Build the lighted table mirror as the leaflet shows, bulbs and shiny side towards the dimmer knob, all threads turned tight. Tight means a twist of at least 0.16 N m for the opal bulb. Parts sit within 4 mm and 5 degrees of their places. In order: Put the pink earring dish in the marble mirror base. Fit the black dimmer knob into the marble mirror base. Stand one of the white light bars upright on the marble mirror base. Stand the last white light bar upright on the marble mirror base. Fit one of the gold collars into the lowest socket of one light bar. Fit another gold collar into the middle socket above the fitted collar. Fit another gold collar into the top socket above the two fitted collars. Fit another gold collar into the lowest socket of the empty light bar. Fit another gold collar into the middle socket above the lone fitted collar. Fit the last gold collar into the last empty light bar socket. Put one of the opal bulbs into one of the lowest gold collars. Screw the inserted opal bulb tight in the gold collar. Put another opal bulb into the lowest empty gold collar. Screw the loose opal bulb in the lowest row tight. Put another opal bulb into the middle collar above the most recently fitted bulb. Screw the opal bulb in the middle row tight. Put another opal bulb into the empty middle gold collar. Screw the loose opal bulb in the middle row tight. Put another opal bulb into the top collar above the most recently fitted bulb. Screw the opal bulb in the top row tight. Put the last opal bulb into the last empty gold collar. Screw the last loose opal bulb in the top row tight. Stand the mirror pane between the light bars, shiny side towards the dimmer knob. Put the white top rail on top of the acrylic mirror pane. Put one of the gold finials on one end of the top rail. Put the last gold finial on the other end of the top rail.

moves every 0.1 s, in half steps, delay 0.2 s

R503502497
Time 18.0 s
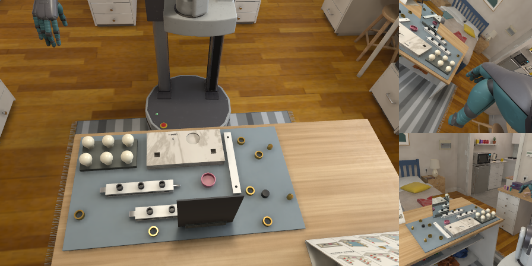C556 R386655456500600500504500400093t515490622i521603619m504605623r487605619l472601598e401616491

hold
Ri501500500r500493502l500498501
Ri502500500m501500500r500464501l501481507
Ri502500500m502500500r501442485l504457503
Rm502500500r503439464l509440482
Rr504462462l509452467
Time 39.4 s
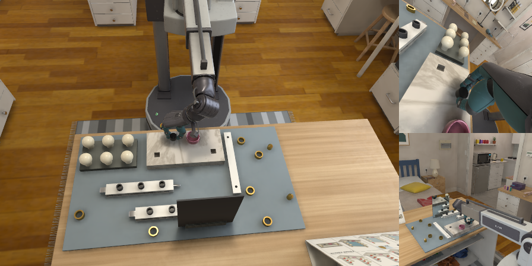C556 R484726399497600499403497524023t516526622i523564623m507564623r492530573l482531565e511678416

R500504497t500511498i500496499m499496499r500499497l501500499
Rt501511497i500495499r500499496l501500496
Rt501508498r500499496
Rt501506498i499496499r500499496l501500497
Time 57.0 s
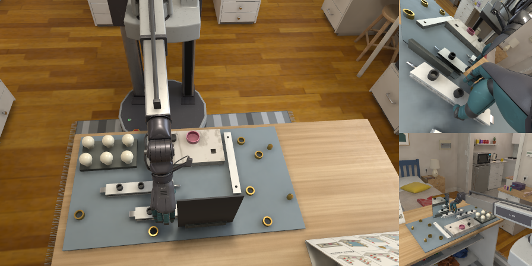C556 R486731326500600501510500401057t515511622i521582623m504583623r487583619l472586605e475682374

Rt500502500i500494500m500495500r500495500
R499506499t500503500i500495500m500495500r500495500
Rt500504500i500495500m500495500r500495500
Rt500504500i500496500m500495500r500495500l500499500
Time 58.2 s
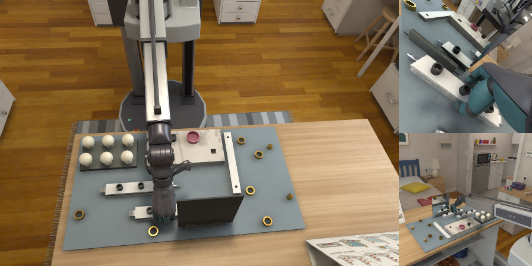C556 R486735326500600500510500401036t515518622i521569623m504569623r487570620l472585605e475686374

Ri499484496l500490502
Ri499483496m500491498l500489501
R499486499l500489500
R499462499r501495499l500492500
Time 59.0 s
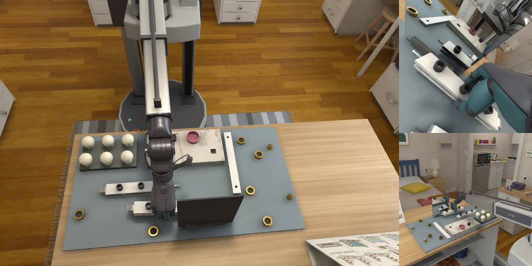C556 R485723329492600500515501401033t517521622i521569623m504568623r488568619l472566608e477675377

R508426573500448572500
R523434569505440576500
R537446557508434573500t499530489i499481495l501498500
R545458548513432570500
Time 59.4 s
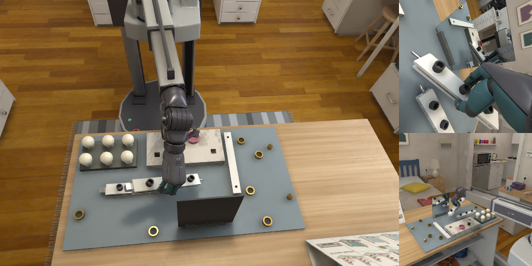C556 R485705344446583487545516412033t517521622i521569623m505568623r488568619l472566608e490661393

R545470543516432570500
R541480541515434572500
R534486543515436572500t498530490l500499500
R528490543515440575500
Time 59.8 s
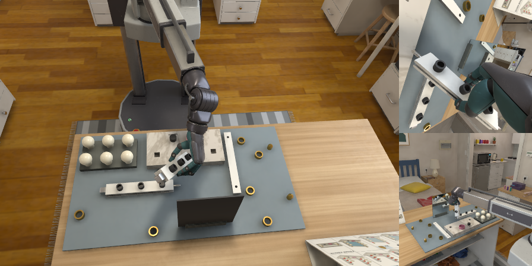C556 R494696354423549459564554445033t517521622i520569623m505568623r488568619l473565608e505659406

R524492542515444577500
R524492542516446579500
R527492542518448580500
R528492543518450580500
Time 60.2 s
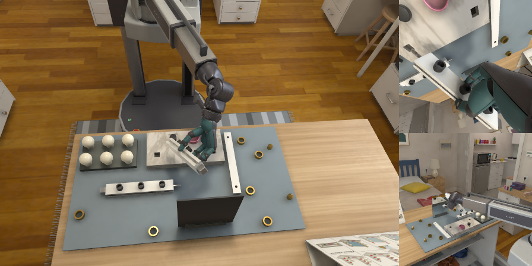C556 R500693362431512429539589477033t517521622i520569623m505568623r488568619l472566608e514663420

R529490542518454583500t497529490i500481495l501499500
R529490542518458586500
R529488539518462586500
R528488537519466587500
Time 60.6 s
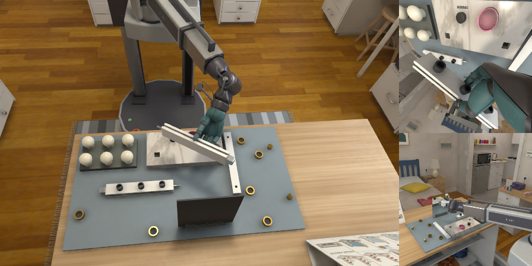C556 R508689372462487408482598494033t515521622i521569623m504569623r488569620l472567608e521670434

R526486533516470590500m500490496l501506500
R525484532515474592500
R526486530515480592500
R528486532515484592500t503529490i500483495l499502500
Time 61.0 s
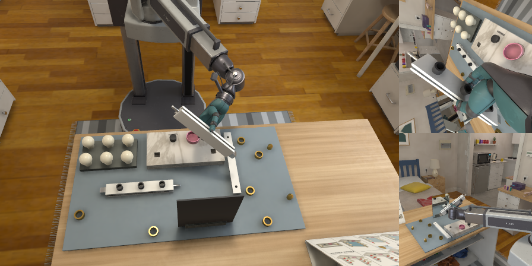C556 R515686379495485401425566494033t512521622i521568623m504569623r488570620l473571608e526677445

R526490530512488583500
R522496526509492572500
R517510517506496552500t505530490i499484496m500490497
R507528507504498528500
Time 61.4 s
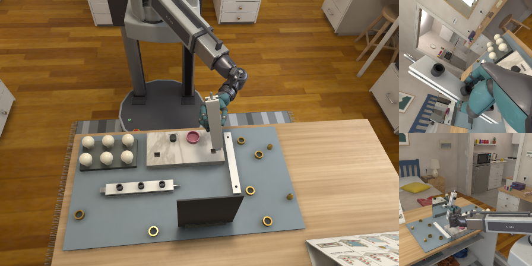C556 R522684387510497401401509490033t512520622i521567623m504569623r488571620l472573608e528684453

R501536501500500511500
R500534500
R500530497t506530490
R497526497
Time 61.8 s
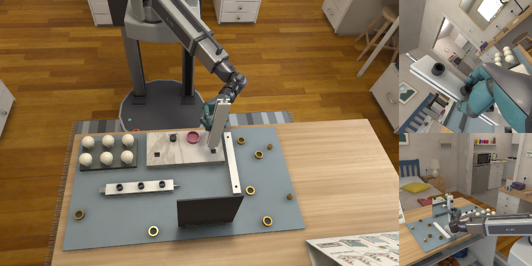C556 R523690388511500401401495489033t513520622i520568623m504568623r488570620l472573608e529691454

R497518497
hold
hold
R500502500
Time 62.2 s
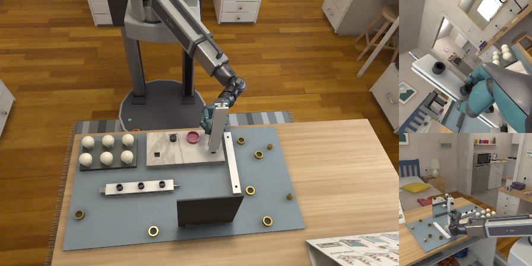C556 R523694388511500401401496489033t515520622i520568623m504568623r488569620l472573608e529694454

R503504500
R504508501
R506510503
R506508503
R503506500
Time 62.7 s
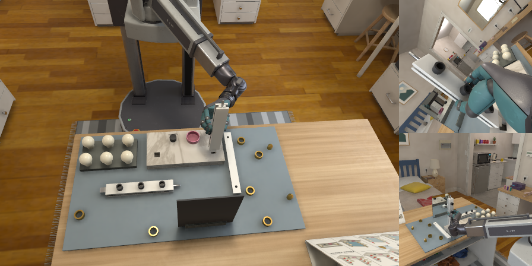C556 R524695388511500401401496489033t515520622i520568623m504568623r488569620l472573608e530695455

R500504500
hold
R499502499
hold
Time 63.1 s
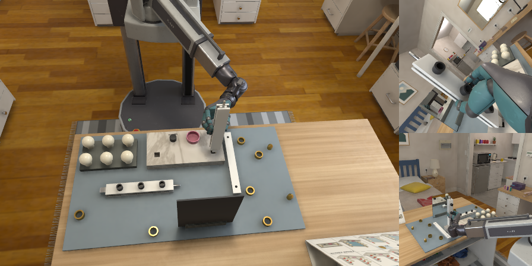C556 R525695389511500401401496489033t515520622i520568623m504568623r488569620l472573608e530696455

hold
R497502497
R496504496
R494504497
R494504497
R497506497
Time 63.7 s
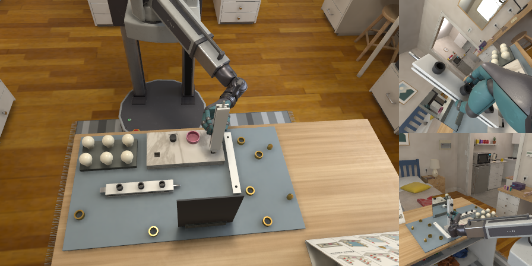C556 R524696389511500401401496489033t515520622i520568623m504568623r488569620l472573608e530696455

R499508499
R499508499
R499506499
R499506499
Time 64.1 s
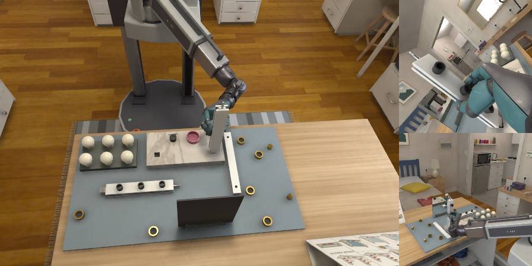C556 R524697389511500401401496489033t515520622i520568623m504568623r488569620l472573608e530697455

R499506499
hold
hold
hold
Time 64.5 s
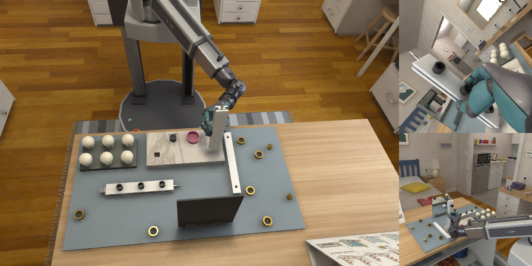C556 R524698389511500401401496489033t515520622i520568623m504568623r488569620l472573608e530698455

R498504496501500499500
R497506494504502498500
R497510494
R497512494501502499500
R497514497501502499500
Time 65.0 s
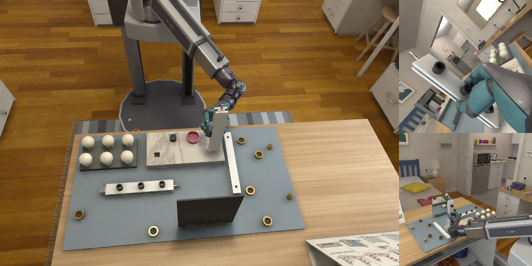C556 R523699388510501400401497490033t515520622i520568623m504568623r488569620l472573608e530698454

R497514497
R499512499
R499510499
R499508499
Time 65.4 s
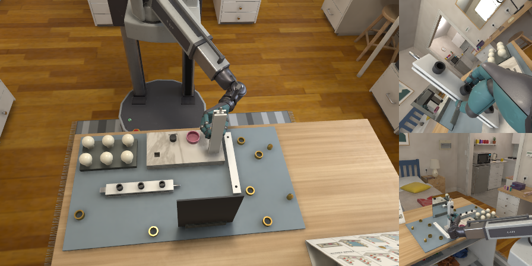C556 R523702388509502400400497491033t515520622i520568623m504568623r488569620l472573608e530700454

R500506497
hold
hold
R497504497501500499500
hold
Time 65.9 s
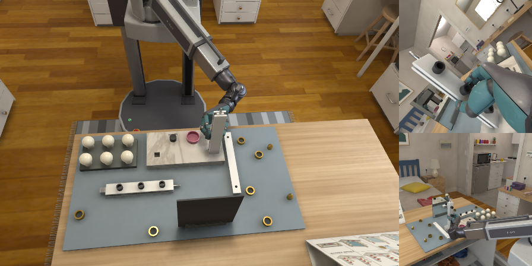C556 R523702388509502400400497491033t515520622i520568623m504568623r488568620l472573608e530701454

R499506499t502523493i500487497m501493498r499496499
Rt501508498i500496499m500498499r500499500
R499504499t499500500i500501500m500501500r500501500
Rt499500500l500501500
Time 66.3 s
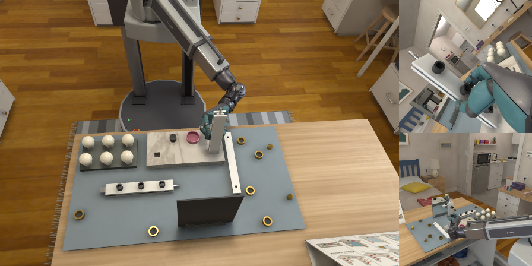C556 R523703388509502400400497491034t516519622i521569623m504568623r487569620l472573608e530701454

Rt499500500i500501500m500501500r500501500l500502500
Rt499500500m500501500r500501500l500502500
Rt500498500i500503500m500503500r500503500l500504500
Rt500495499i500507500m500508500r500508500l500507499
Rt500493499i500510500m500511500r500511500l500509498
Rt499497500
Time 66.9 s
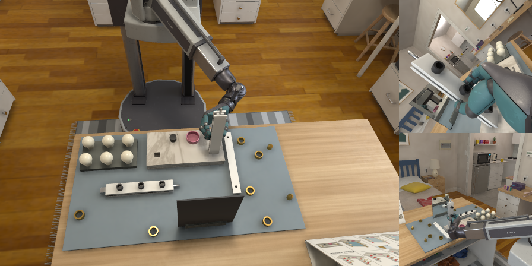C556 R523703388509502400400498491042t516516622i521573623m504573623r487573620l472578607e530701454

R497502503t499500500m500504500r500504500
R496502524t500499500i500505500m500504500r500504500l500504499
R493502545500500497500t500495500i500507500m500507500r500507500l500506498
R482500563500502489500t500494500i500507500r500507500
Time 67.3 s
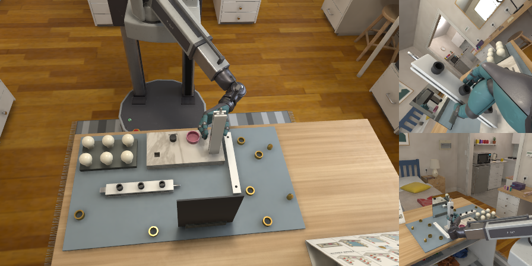C556 R523703390509502400400498491054t515513622i521581623m504582623r487582620l472585606e530701456

R468500563498504473500l500502499
R450502538494508445500
R437506509489514421500
R433508486488520411500
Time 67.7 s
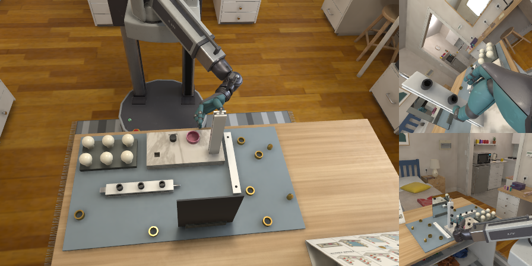C556 R516702402506498400402520494066t515507622i521588623m504588623r487588620l472589604e524696467

R437510476485524408500
R442512465485528408500
R446512455484530410500
R449512446481534413500
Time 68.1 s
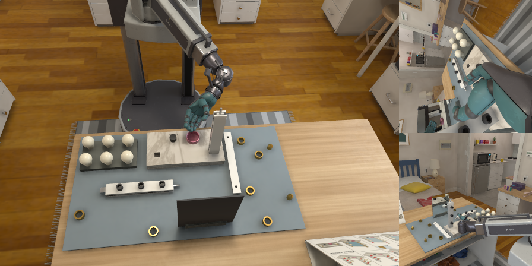C556 R502704398484489402436577502066t515507622i521588623m504588623r487589620l472589604e515686460

R450512442481538413500
R453514439482542414500
R455516440481544416500
R456518445481546418500
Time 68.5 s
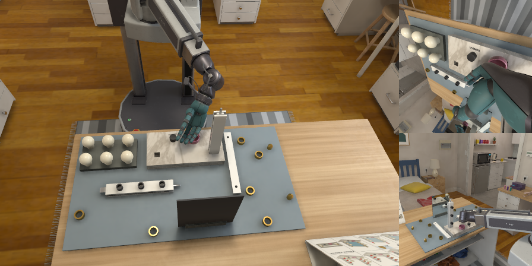C556 R490706386452497413498600497066t515507622i521588623m504588623r487589620l472589604e506679446

R458518446481548418500
R459516447484550421500
R458516449484554421500
R458514449485556423500
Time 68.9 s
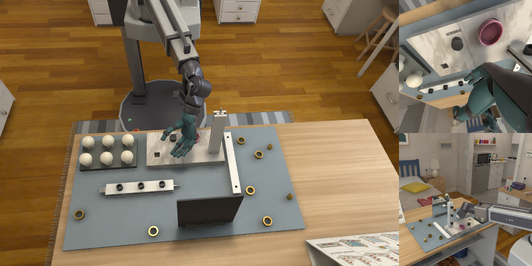C556 R480710375428524434551582474066t515507622i521588623m504588623r487589620l472589604e495674431

R458512449488556423500
R456510447490560424500
R455510446492562427500
R455510446497562428500
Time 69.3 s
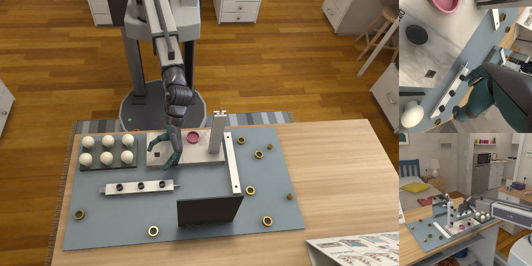C556 R471714365431562463569541440066t515507622i521588623m504588623r487589620l472589604e481671418

R453510447500562428500
R453508450501564429500
R453508450502564431500
R459508456504556440500
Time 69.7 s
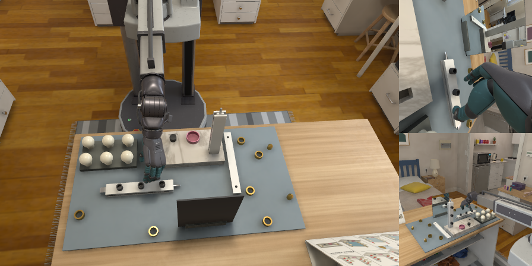C556 R463716355462592489544508411066t515507622i521588623m504588623r487589620l472589604e464669404

R466512463504544452500
R477524475503530467500
R487534485502516483500
R493534493501506493500
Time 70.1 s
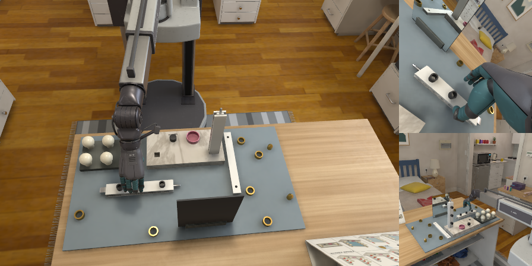C556 R457719348497600500513500401066t515507622i521588623m504588623r487589620l472589604e452671395

R497528497
R500516500
hold
hold
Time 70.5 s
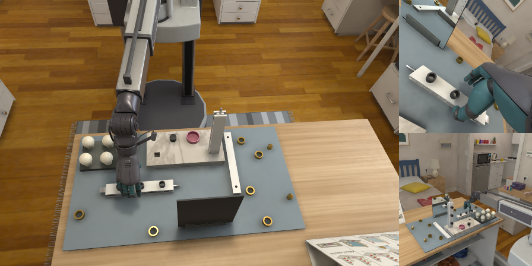C556 R456724347500600500510500401066t515507622i521588623m504588623r487589620l472589604e450676394

R500508497t500499500i500499500r500501500l500502500
R500526497t500503500i500496500m500496500r500497500l500503499
R500546500499500501500t500504500i500495500m500495500r500496500l500501500
R500554500i500494500m500495500l500497501
